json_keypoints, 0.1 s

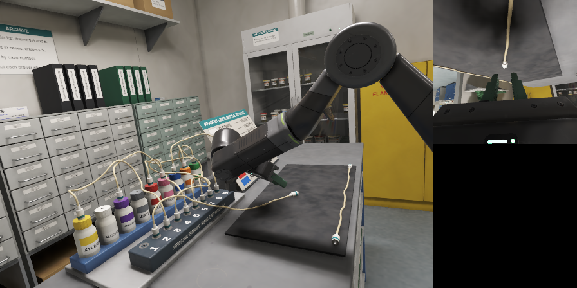R 589 -201 70, -38 -64 -67, 86 -52 0, 24. Base. Camera 331 519 356, 53 -82 -19, -85 -52 -13
{"arm": {"points": [634.9, -125.2, 150.8, 570.2, -190.2, 70.5, 607.4, -212.7, 70.4]}, "base": [0.0, 0.0, 0.000]}

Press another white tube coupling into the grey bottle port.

{"arm": {"points": [634.4, -125.3, 151.2, 569.6, -190.2, 70.7, 606.9, -212.7, 70.7]}, "base": [-0.2, -0.2, 0.000]}
